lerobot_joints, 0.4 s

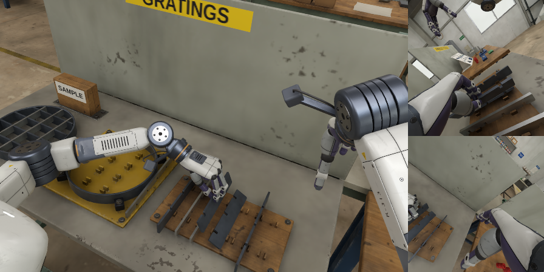R joints 113 52 -71 93 -98 99 -141, 556 -284 336, 0 0 -100, 100 0 0, 96, tips 15 -12 123, 21 106 124, 4 106 125, -13 107 122, -28 104 102. L joints 75 25 -72 79 119 -52 -51, 580 -62 81, 0 -43 -90, -2 90 -43, 0, tips 15 -39 124, 24 -53 125, 6 -54 125, -10 -41 57, -21 -41 52. Torso joints 596. Camera 56 -243 734, 71 31 -63, 45 -89 7
{"right_j1.pos": 113.4, "right_j2.pos": 52.3, "right_j3.pos": -70.9, "right_j4.pos": 93.1, "right_j5.pos": -97.9, "right_j6.pos": 98.6, "right_j7.pos": -141.2, "right_grip.pos": 100, "right_thumb_x.pos": 14.9, "right_thumb_y.pos": -12.0, "right_thumb_z.pos": 123.1, "right_index_x.pos": 21.1, "right_index_y.pos": 105.6, "right_index_z.pos": 124.2, "right_middle_x.pos": 3.9, "right_middle_y.pos": 106.3, "right_middle_z.pos": 125.3, "right_ring_x.pos": -12.6, "right_ring_y.pos": 106.7, "right_ring_z.pos": 121.6, "right_little_x.pos": -28.1, "right_little_y.pos": 104.4, "right_little_z.pos": 102.2, "left_j1.pos": 75.0, "left_j2.pos": 24.9, "left_j3.pos": -71.8, "left_j4.pos": 79.2, "left_j5.pos": 118.5, "left_j6.pos": -51.6, "left_j7.pos": -50.7, "left_grip.pos": 0, "left_thumb_x.pos": 14.7, "left_thumb_y.pos": -38.7, "left_thumb_z.pos": 124.0, "left_index_x.pos": 23.9, "left_index_y.pos": -53.2, "left_index_z.pos": 125.4, "left_middle_x.pos": 6.4, "left_middle_y.pos": -53.6, "left_middle_z.pos": 124.8, "left_ring_x.pos": -9.5, "left_ring_y.pos": -41.1, "left_ring_z.pos": 57.4, "left_little_x.pos": -21.4, "left_little_y.pos": -40.7, "left_little_z.pos": 52.0, "t1.pos": 596.2}

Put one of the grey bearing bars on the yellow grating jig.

{"right_j1.pos": 113.3, "right_j2.pos": 52.4, "right_j3.pos": -70.9, "right_j4.pos": 93.2, "right_j5.pos": -97.9, "right_j6.pos": 98.6, "right_j7.pos": -141.2, "right_grip.pos": 100, "right_thumb_x.pos": 14.9, "right_thumb_y.pos": -12.0, "right_thumb_z.pos": 123.1, "right_index_x.pos": 21.1, "right_index_y.pos": 105.6, "right_index_z.pos": 124.3, "right_middle_x.pos": 3.9, "right_middle_y.pos": 106.3, "right_middle_z.pos": 125.3, "right_ring_x.pos": -12.6, "right_ring_y.pos": 106.7, "right_ring_z.pos": 121.6, "right_little_x.pos": -28.1, "right_little_y.pos": 104.3, "right_little_z.pos": 102.2, "left_j1.pos": 82.3, "left_j2.pos": 35.1, "left_j3.pos": -76.1, "left_j4.pos": 88.9, "left_j5.pos": 112.7, "left_j6.pos": -45.6, "left_j7.pos": -31.0, "left_grip.pos": 0, "left_thumb_x.pos": 17.8, "left_thumb_y.pos": -60.1, "left_thumb_z.pos": 115.0, "left_index_x.pos": 21.0, "left_index_y.pos": -41.6, "left_index_z.pos": 120.5, "left_middle_x.pos": 5.6, "left_middle_y.pos": -44.3, "left_middle_z.pos": 119.8, "left_ring_x.pos": -10.5, "left_ring_y.pos": -41.9, "left_ring_z.pos": 56.6, "left_little_x.pos": -21.1, "left_little_y.pos": -40.7, "left_little_z.pos": 51.9, "t1.pos": 596.7}
